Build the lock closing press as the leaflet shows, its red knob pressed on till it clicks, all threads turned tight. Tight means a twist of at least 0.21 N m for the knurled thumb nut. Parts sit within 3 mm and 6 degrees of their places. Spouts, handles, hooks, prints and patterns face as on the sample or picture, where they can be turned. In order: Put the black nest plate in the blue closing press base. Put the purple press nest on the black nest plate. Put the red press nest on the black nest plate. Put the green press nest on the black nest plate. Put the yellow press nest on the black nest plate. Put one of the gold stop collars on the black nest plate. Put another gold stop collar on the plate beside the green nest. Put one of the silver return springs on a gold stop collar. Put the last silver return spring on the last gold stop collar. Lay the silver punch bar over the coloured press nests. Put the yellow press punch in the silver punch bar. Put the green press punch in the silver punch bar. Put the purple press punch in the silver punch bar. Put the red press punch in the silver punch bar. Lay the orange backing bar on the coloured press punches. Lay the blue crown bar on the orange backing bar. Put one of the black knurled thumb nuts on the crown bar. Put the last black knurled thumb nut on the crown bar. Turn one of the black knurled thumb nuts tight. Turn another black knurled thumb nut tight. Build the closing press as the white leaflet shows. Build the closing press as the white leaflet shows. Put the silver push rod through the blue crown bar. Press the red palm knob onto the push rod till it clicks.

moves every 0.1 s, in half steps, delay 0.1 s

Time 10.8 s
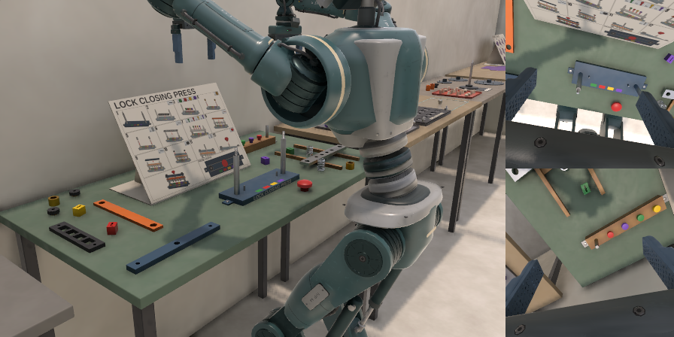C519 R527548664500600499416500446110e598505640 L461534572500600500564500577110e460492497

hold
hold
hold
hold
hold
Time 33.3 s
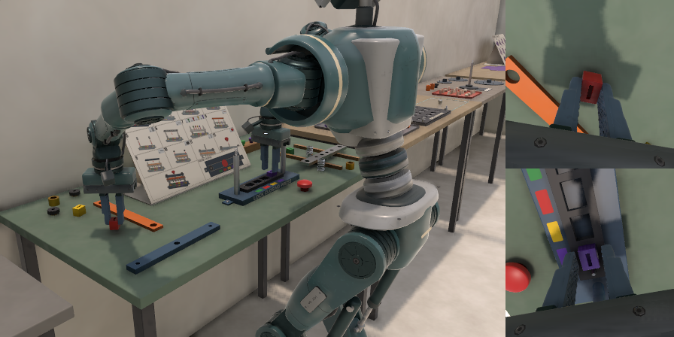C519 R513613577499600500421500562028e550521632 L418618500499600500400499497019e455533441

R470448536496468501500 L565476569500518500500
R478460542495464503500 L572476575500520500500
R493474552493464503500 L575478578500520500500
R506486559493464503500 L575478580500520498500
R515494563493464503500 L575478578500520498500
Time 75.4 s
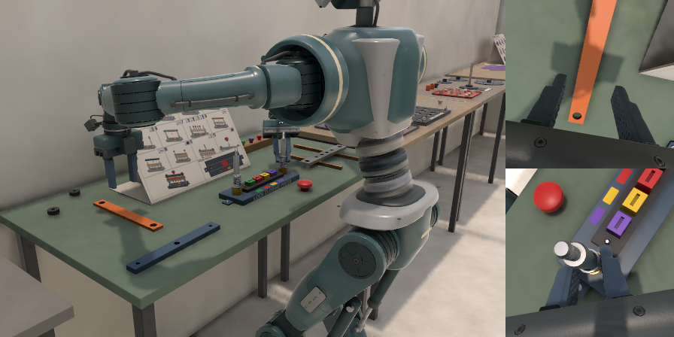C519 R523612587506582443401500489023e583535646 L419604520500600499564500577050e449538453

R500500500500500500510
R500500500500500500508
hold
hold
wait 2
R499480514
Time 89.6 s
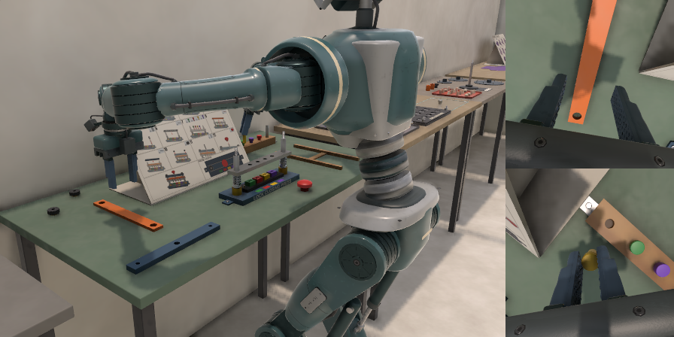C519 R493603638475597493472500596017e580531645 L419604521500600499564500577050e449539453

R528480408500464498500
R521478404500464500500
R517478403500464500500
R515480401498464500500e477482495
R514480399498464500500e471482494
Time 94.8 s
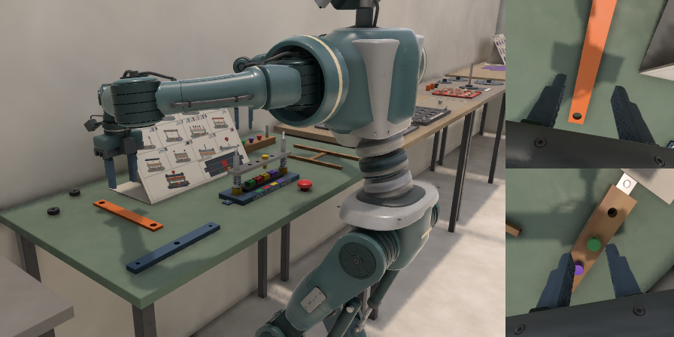C519 R491603655501600500400501490035e564533641 L419604521500600499564500577050e449538453

R495508503502498500500
hold
hold
hold
hold
R500518500
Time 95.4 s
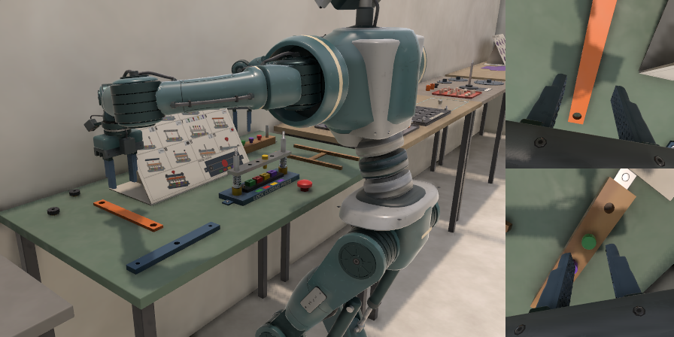C519 R490605656501600501401501489035e562534640 L419604521500600499564500577050e449538453

R500534500
R500538498
R500534498500502500500
R502530500
R502526500
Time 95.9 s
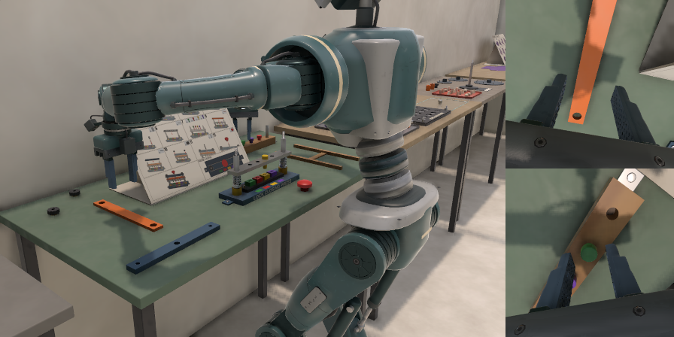C519 R490614655501600501401501489035e561538639 L419604521500600499564500577050e449538453

R500516500
hold
hold
R500500500500500500465
hold
hold
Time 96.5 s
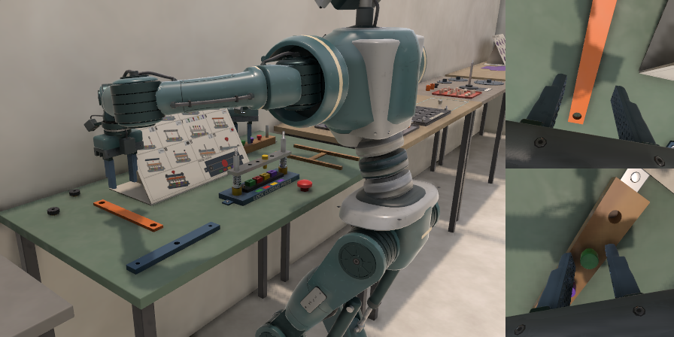C519 R490616655501600501401501489030e560540639 L419604521500600499564500577050e449538453

hold
hold
hold
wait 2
R500476500
R503454497
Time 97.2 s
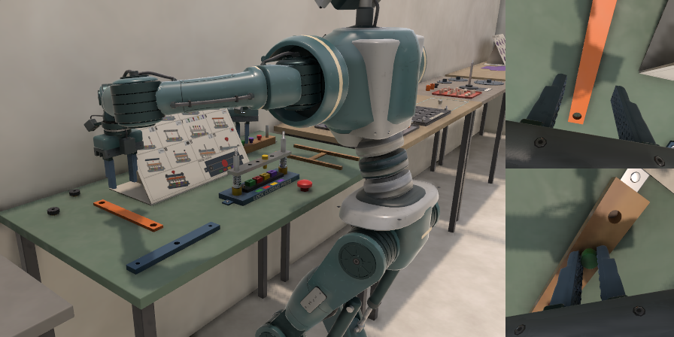C519 R490616655501600501401501489017e560540639 L419604521500600499564500577050e449538453

R516448483500506502500e526460512 Le500502500
R528454463500514500500e539462517
R539466441500522500500e551466517
R542476421500528500500
R533480407498532500500
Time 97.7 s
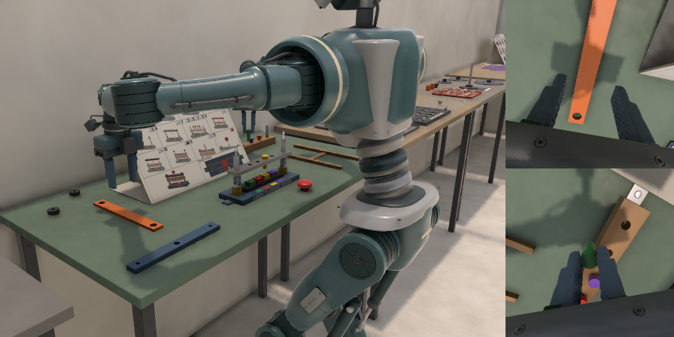C519 R497604645500600502400500502017e569531643 L419604521500600499564500577050e449538453

R516482399498532500500
R504482397500532500500
R498482397500532500500
R495482399498532500500
R494482396498530500500
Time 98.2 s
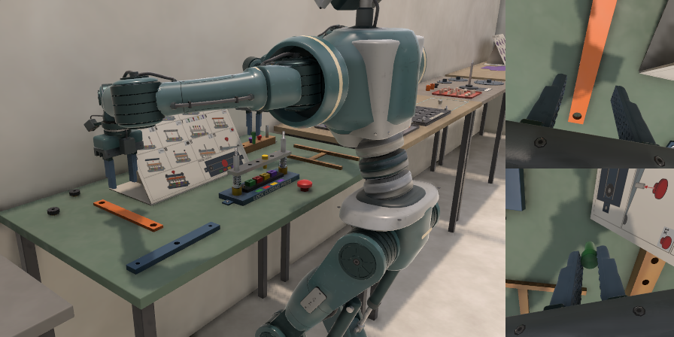C519 R501599617500600502405499532017e570526642 L419604520500600499564500577050e449538453

R494482396498530500500
R494482396498530500500
R494482396500530500500e444476467
R495482399500532498500
R495482399498532500500
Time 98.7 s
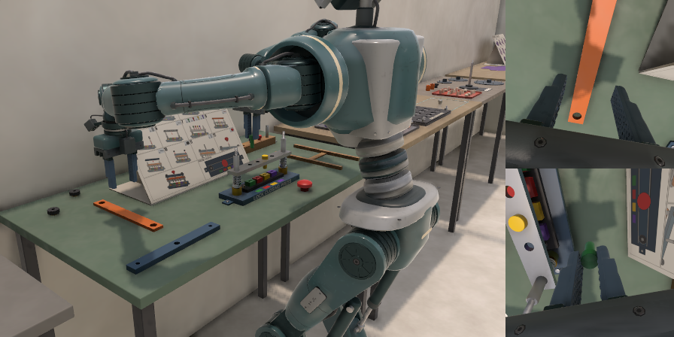C519 R499594589500600502418499558017e557521636 L419604521500600499564500577050e449538453

R496484397498530500500
R493486398500530500500
R494492405500528500500
R497508430498522500500
R497520458498514500500
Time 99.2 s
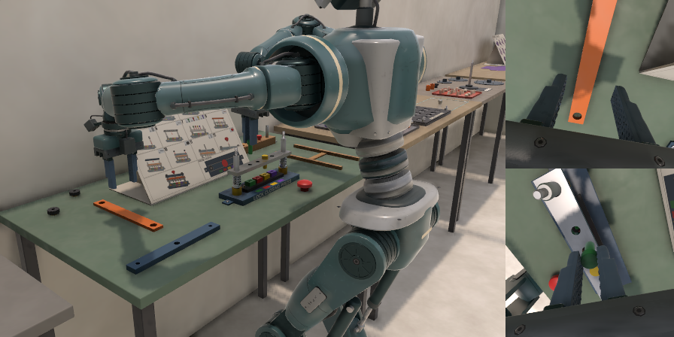C519 R498591562501600502437499578017e540517622 L419604520500600499564500577050e449538453

R498516483
R499506496
hold
hold
R502510502
R502520502
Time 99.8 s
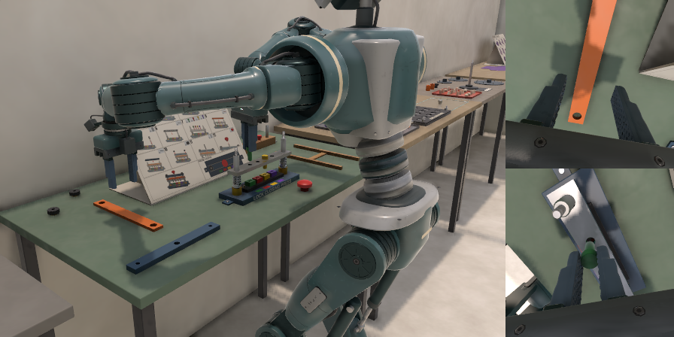C519 R498593558501600501441500581017e537519619 L419604521500600499564500577050e449538453

R502522502
R500520500500502502500
R500526500
R500532500
R500528500
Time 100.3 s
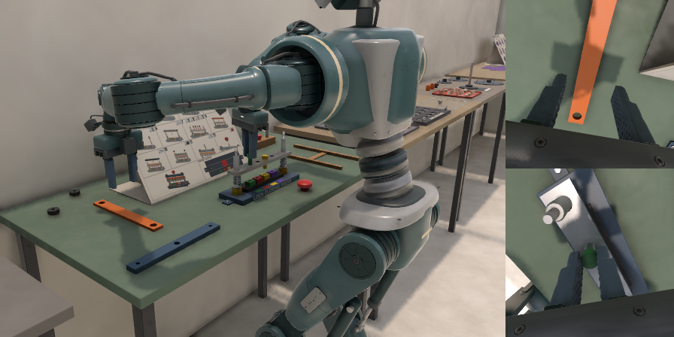C519 R498599558500600501441500581017e536522619 L419604520500600499564500577050e449538453

R500520500
R500510500
hold
hold
R500500500500498500510
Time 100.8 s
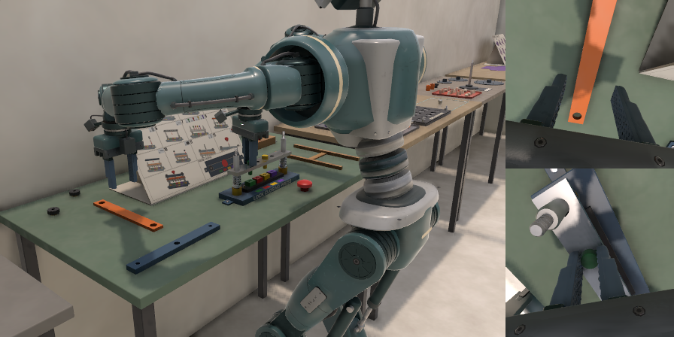C519 R498604558500600501441500581017e535524619 L419604521500600499564500577050e449538453

R500500500500498500509
hold
hold
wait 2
R501480506500504500500
R502462517500508500509
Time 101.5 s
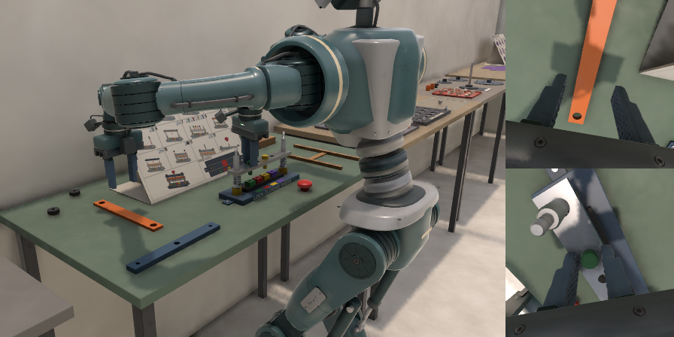C519 R498604558500600501441500581026e535524619 L419604521500600499564500577050e449538453

R507466544500516500500
R511482572500524500500
R513494591500530500500e559486550
R515500601500534500500
R516500606500536500500
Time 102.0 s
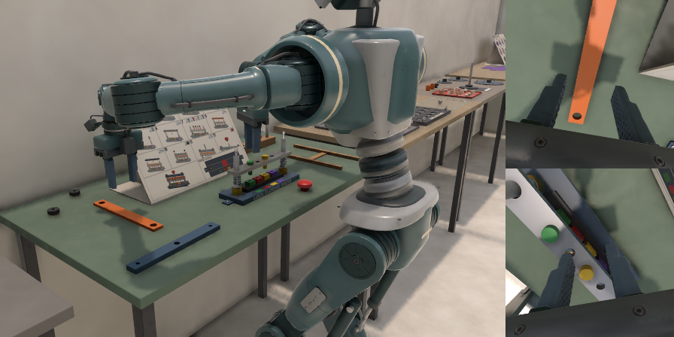C519 R500598573500600501456500590035e546520628 L419604521500600499564500577050e449538453

R518500606502538500500
R516500606502538500500
R514500605500536500500
R512502605500536500500
R508502604502536498500e546498516
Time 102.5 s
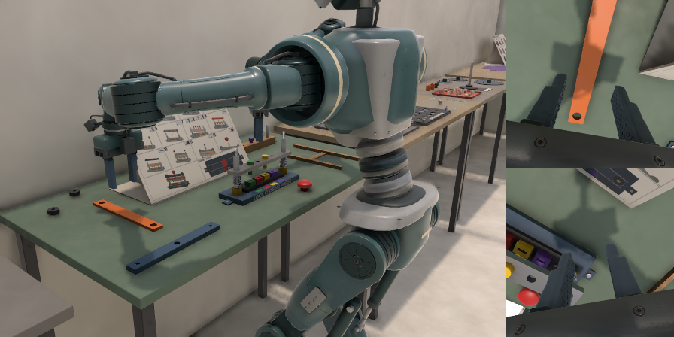C519 R504597603500600500491500600035e566520640 L419604520500600499564500577050e449538453

R504502605502536498500
R498502604500538500500
R496506603500538500500
R490504604502536500500
R484504603500536500500
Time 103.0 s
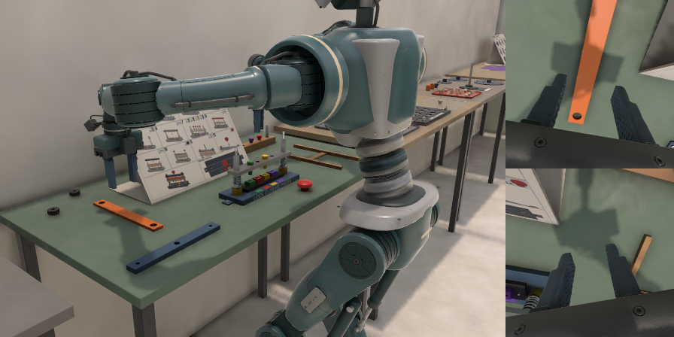C519 R505598632501600501527499596035e576522644 L419604521500600499564500577050e449538453

R478508602500536500500
R478512600502536500500
R480518592502532500500
R483526568500524500500
R490530539500514500500
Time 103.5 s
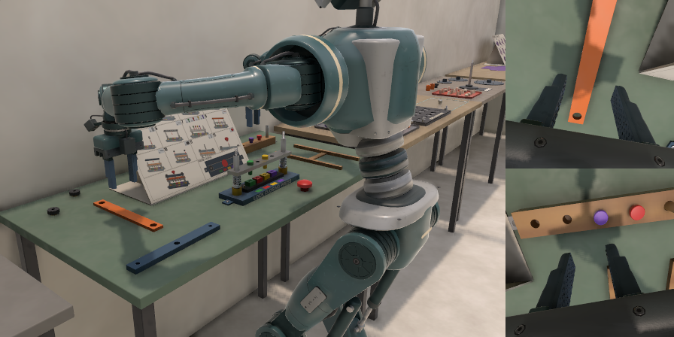C519 R500601660501600501557499582035e570528643 L419604521500600499564500577050e449538453

R494520517502506500500
hold
hold
hold
R500518500
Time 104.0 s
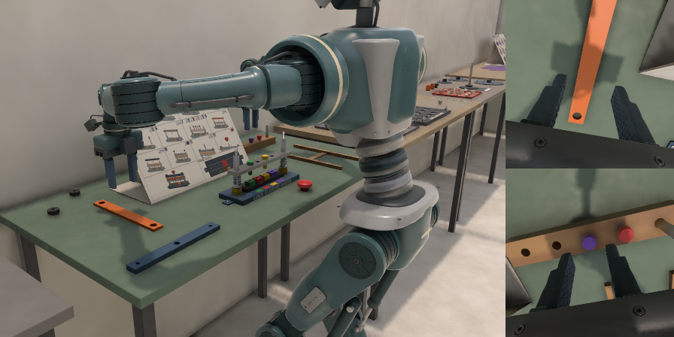C519 R498605665501600501563499578035e567531642 L419604521500600499564500577050e449538453

R500534500
R500538498
R498534498
R498530500500500502500
R500526500
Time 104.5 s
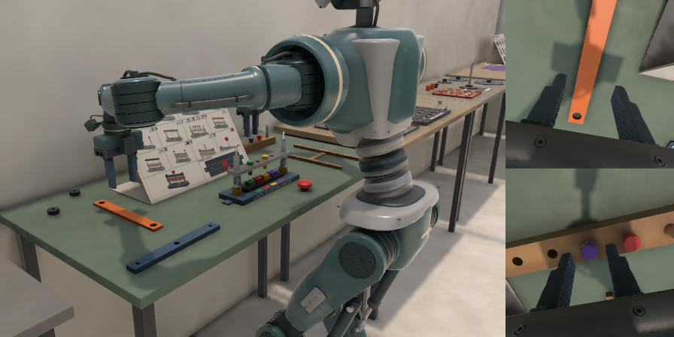C519 R498613665501600501563498578035e565535641 L419604521500600499564500577050e449538453

R502514500
R500504500
hold
R500500500500500500465
R500500500
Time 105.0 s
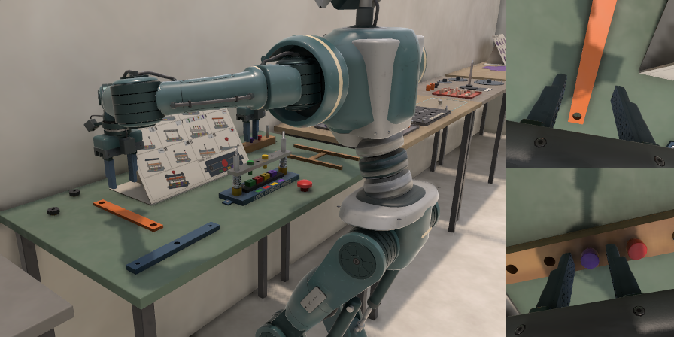C519 R498616665500600501563499578035e565537641 L419604521500600499564500577050e449538453

hold
hold
hold
hold
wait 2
R500476500
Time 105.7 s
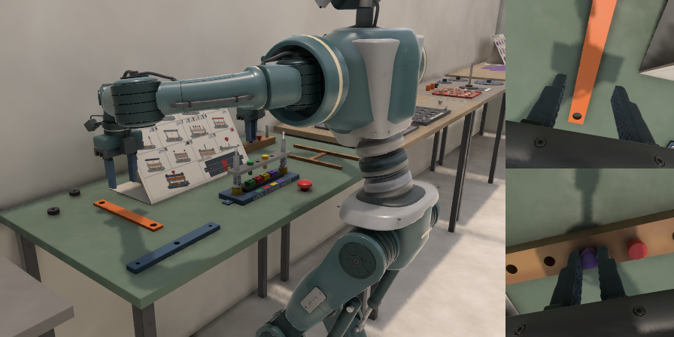C519 R498616665500600501563499578017e565537641 L419604521500600499564500577050e449538453

R501454496500498500500
R504448480500492500500e515462505
R507456459500486500500
R512466433500478500500
R515474413500470500500
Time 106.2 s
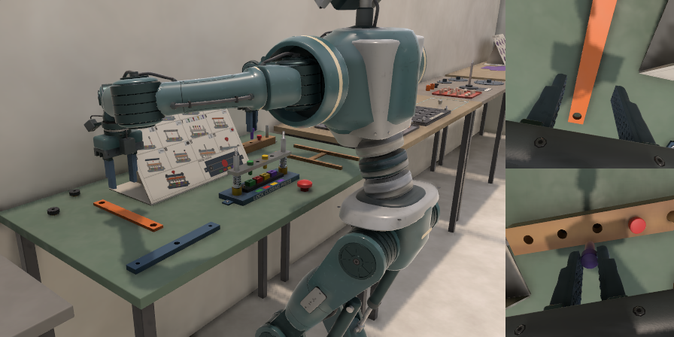C519 R499605658500600501556499583017e569530642 L419604521500600499564500577050e449538453

R517478403500466500500
R518478399498464500500
R518478398498464500500
R518480398498466498500
R518480399500466498500
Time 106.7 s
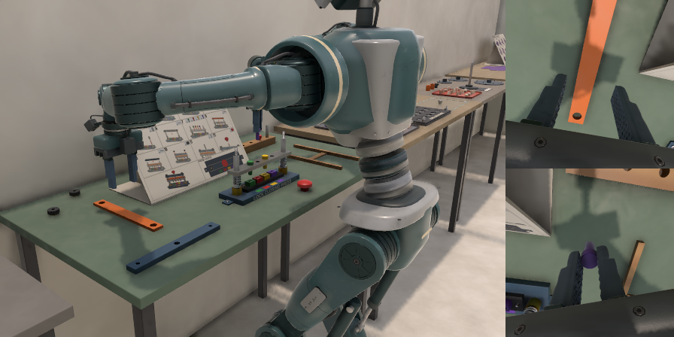C519 R504599631500600501526499597017e576523644 L419604521500600499564500577050e449538453

R518480399500464500500e489480494
R518480398498464500500e480476489
R518480398498466500500
R516480399498466500500
R518480399498466500500
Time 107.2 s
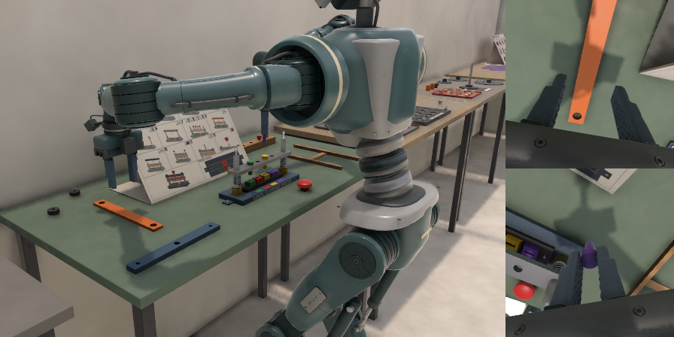C519 R510593603500600501493499600017e572518642 L419604521500600499564500577050e449538453

R518484399500466500500
R516490405500468500500
R511506429498476500500
R507520457498484500500
R504516480
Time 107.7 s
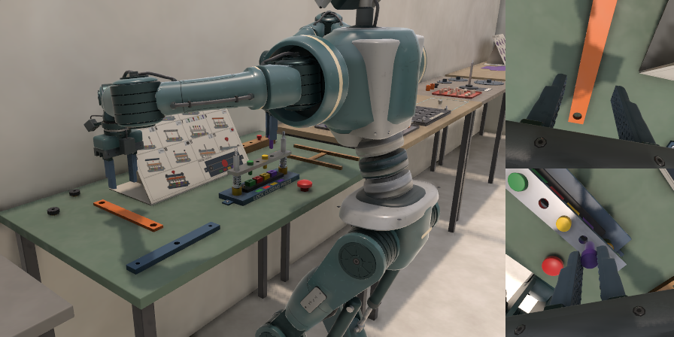C519 R514592579500600500465500594017e560515636 L419604520500600499564500577050e449538453

hold
hold
hold
R500510502500500498500
R500520502
R500522502
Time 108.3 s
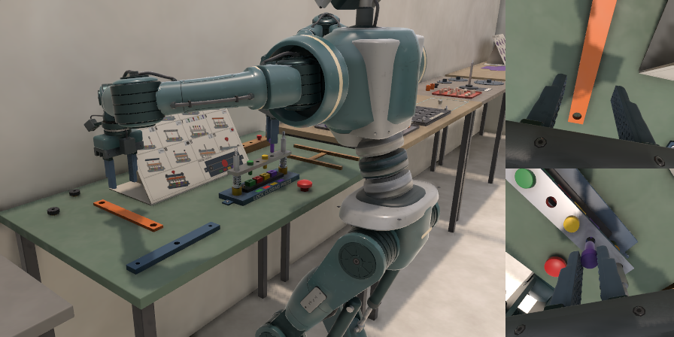C519 R514594578500600500464500593017e558516635 L419604521500600499564500577050e449538453

R500520502
R500526500
R500532500e487510493
R500528500e491508496
R500518500
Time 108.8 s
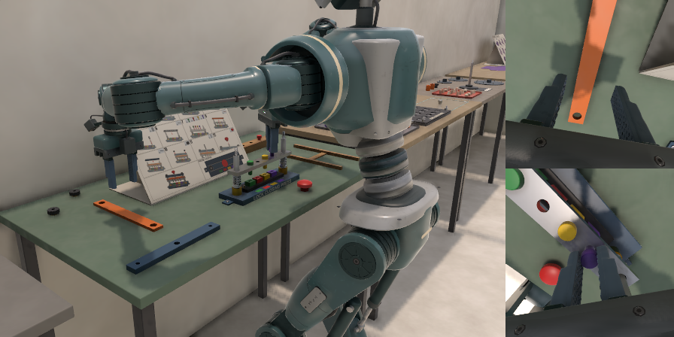C519 R514601578501600500464500593017e556520635 L419604521500600499564500577050e449538453

R500510500
hold
hold
R500500500500500500510
R500500500500500500509
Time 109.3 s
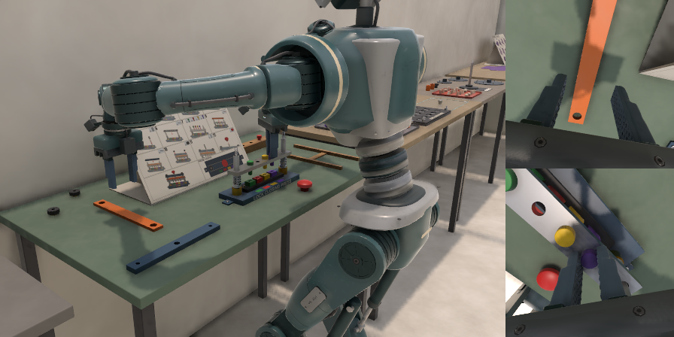C519 R514604578501600500464500593017e555521635 L419604520500600499564500577050e449538453

hold
hold
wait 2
R501480506500502500500
R498462518500506500509
R497468544500514500500
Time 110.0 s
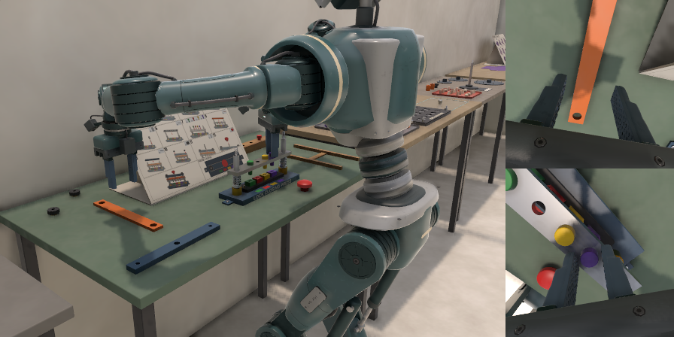C519 R514602579501600500464500593026e556520635 L419604521500600499564500577050e449538453

R495486571500522500500
R493496590500528500500
R492502601500532498500
R492504605500532498500
R491504607502532500500
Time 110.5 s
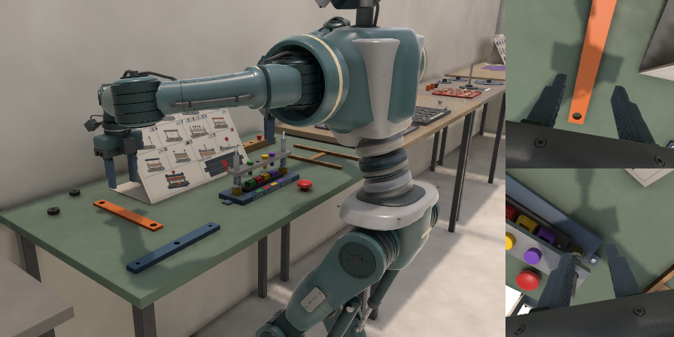C519 R512598599501600500486500599035e569519641 L419604521500600499564500577050e449538453

R491502607502534500500e539502510
R491502607500534500500e527500506
R489502606502532500500e523510507
R491504607502532500500e515512505
R492504605502532500500e505512503
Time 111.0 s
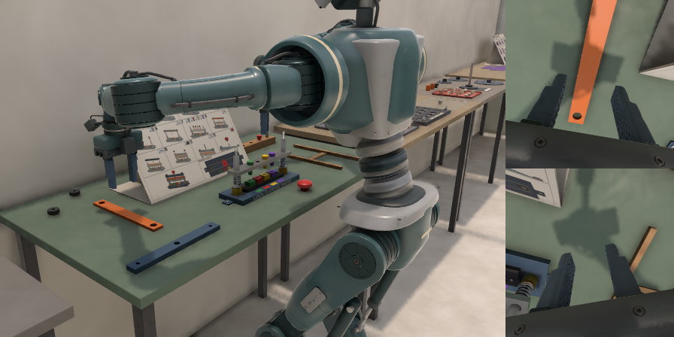C519 R510599628501600500517500598035e579522644 L419604521500600499564500577050e449538453

R492502605502534500500e498512502
R492504605500534500500e488510499
R492506605500532500500
R490508604502532500500
R491514596502530500500
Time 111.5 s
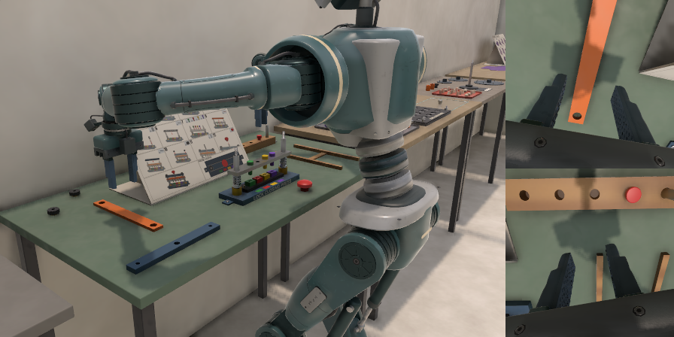C519 R507600658501600500548499588035e578525645 L419604521500600499564500577050e449538453

R493522570502522500500
R495528540502512500500
R498520518502506500500
hold
R498500500
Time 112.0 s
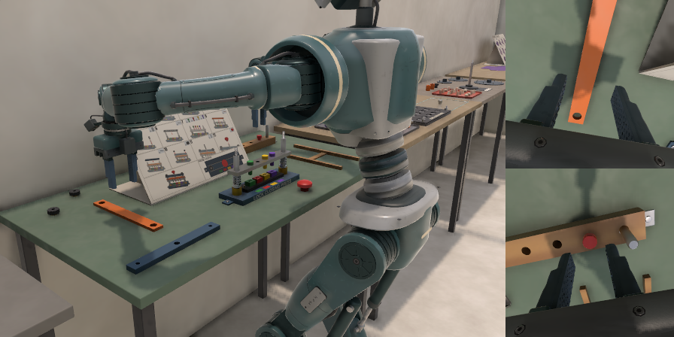C519 R506605674501600501563499578035e571531643 L419604521500600499564500577050e449538453

hold
hold
hold
R500518500
R500536500
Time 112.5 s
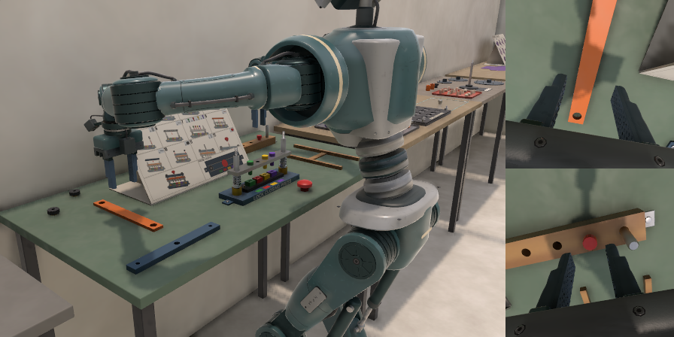C519 R505605674501600501563498578035e571531643 L419604521500600499564500577050e449538453

R500540500
R500534500
R500528500500500502500
R500526500
R500514500
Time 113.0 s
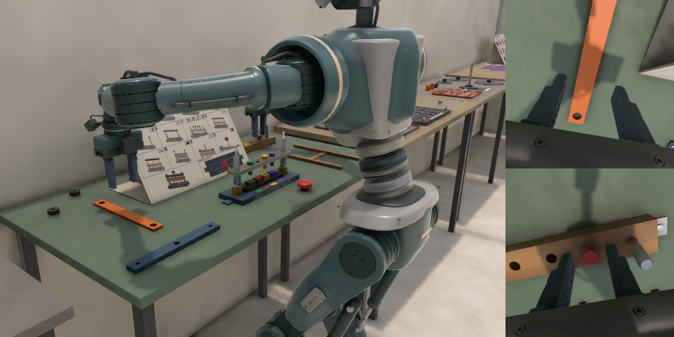C519 R506615674501600501563499578035e569536643 L419604521500600499564500577050e449538453

hold
hold
R502500500500500500465
hold
hold
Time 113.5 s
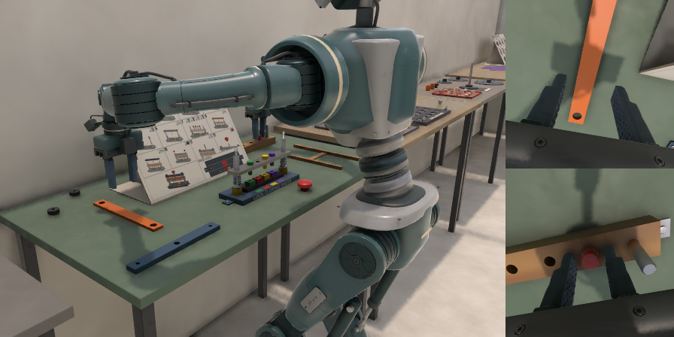C519 R506616674500600501563499578026e569537643 L419604521500600499564500577050e449538453

hold
hold
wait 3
R500478500
R499454496500498500500
R498450481500494500500
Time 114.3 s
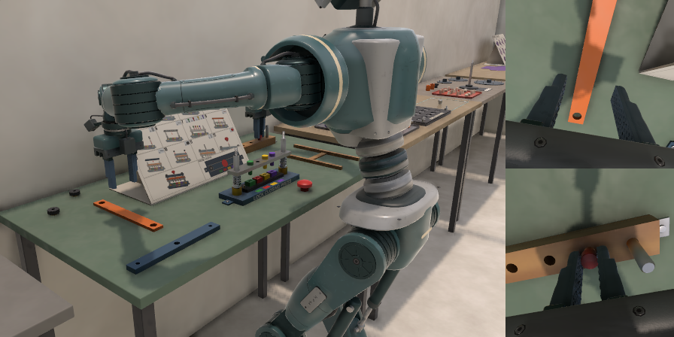C519 R506615674501600501562499578017e570536643 L419604521500600499564500577050e449538453

R499458459500488500500
R498468434500482500500
R498476416500478500500
R498482405498474498500e510472500
R497484401498472498500
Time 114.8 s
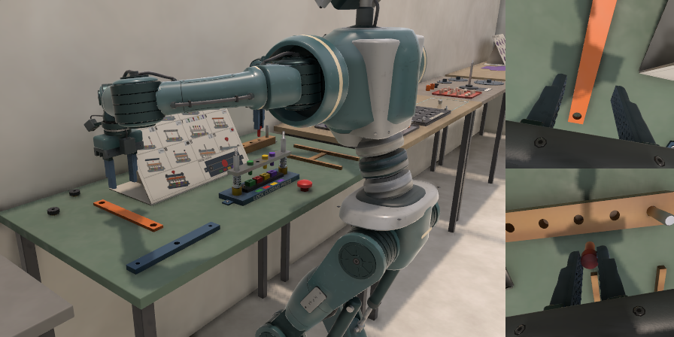C519 R505604660500600501552499586017e576528644 L419604521500600499564500577050e449538453

R496484397500472500500
R496484397500472502500
R497482399498472500500
R497484399498472500500
R496484397498472500500
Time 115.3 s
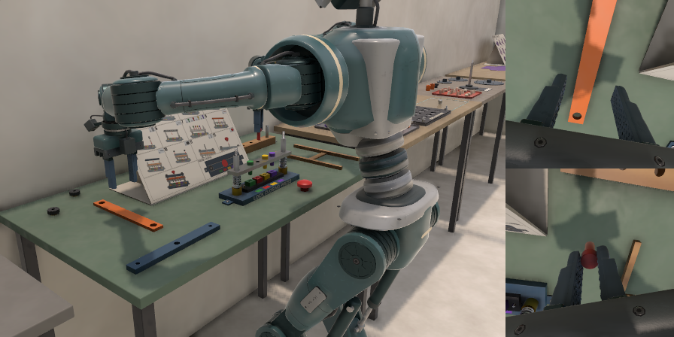C519 R505599632500600501527499596017e576522644 L419604521500600499564500577050e449538453

R495482399498472500500e468482487
R497484399500472500500e463480484
R498484397500472500500e457482480
R497484399498472500500e450484475
R497484399498472500500e449486472
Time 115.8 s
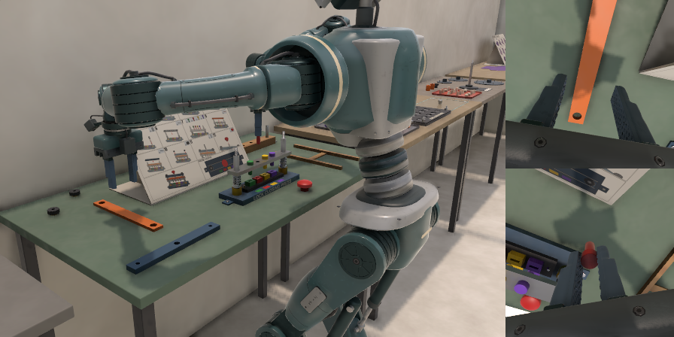C519 R504595604500600501500499600017e566517640 L419604521500600499564500577050e449538453

R498484397500472500500
R498484397500472500500
R497488399498474500500
R498494407498476500500
R498510432498480500500
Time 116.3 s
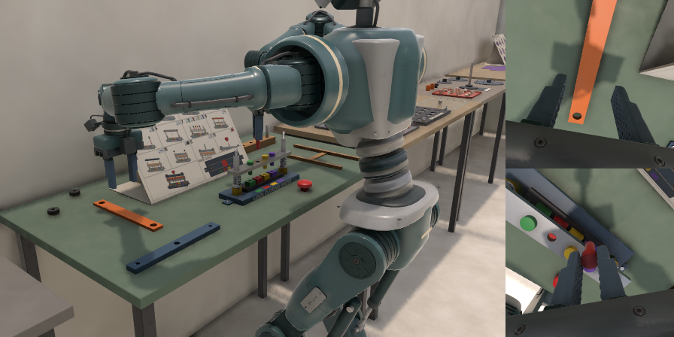C519 R503591575500600501473499596017e550514630 L419604521500600499564500577050e449538453

R499522459500488500500
R498516481
hold
R500500500
hold
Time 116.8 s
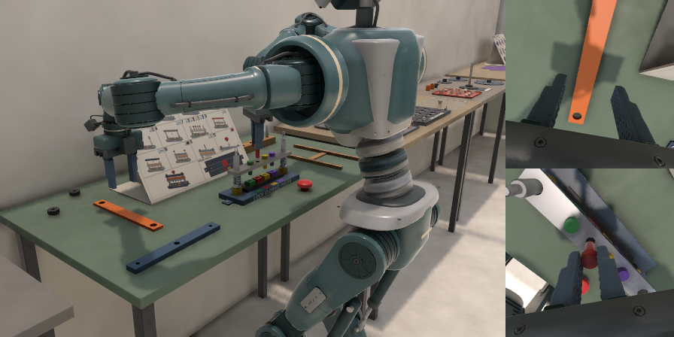C519 R503593565500600501464500593017e543516624 L419604521500600499564500577050e449538453

R502502500 L500504500
R502510502 L500522500
R500520502 L500542500
R500520502498500500500 L500556500502500500500
R500520500 L500562500
